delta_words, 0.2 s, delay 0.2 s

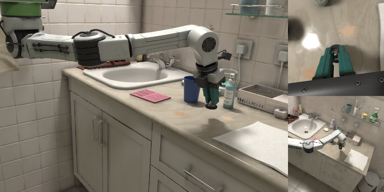R 250 301 896, 29 92 26, 66 0 -75, 16. Camera 1204, 1 31 95, 100 -4 0

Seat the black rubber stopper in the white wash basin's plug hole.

R right 1 up 5 close 16
